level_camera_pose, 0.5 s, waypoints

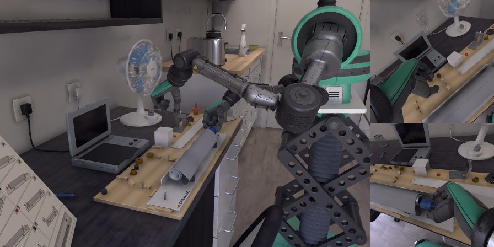R 112 451 1226, -10 74 -67, -93 18 33, 18, tips 15 24 124, 16 68 125, 6 45 63, -10 42 56, -22 42 51. L -50 311 1008, 12 98 16, 83 -1 -56, 13, tips 15 -27 125, 15 -66 125, 6 -44 75, -10 -41 66, -22 -39 60. Base. Camera 511, 0 33 94, 100 0 0
R528613557490574433407518533018t500500500i500500500m500500500r500500500l500500500 L488578502512598516583499444013t500500500i500500500m500500500r500500500l500500500 B500500500

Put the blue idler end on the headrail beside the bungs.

R526613556489572431407517533003t501516496i502484496l501499501 L488578502512598516583499444011m500500499r500500499
